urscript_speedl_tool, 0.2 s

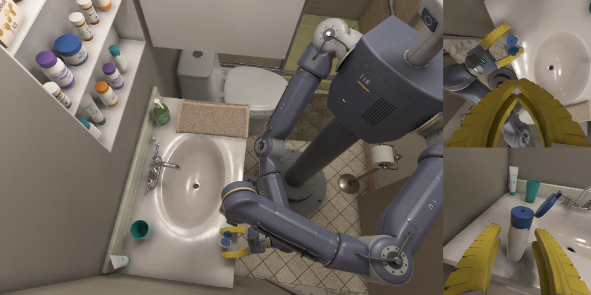R 26 1020 42, -96 27 -7, -7 0 100, 63. L 62 850 125, 2 100 3, -92 0 38, 0. Camera 1066, 2 92 39, 100 -2 0

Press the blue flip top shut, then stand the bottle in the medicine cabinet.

speedl(in_tool([-0.001, 0.002, 0.028, 0.00, 0.00, 0.00]), a=5) # right
rq_move(191) # right
speedl(in_tool([0.038, 0.050, 0.113, -0.06, -0.03, -0.16]), a=5) # left
rq_move(254) # left
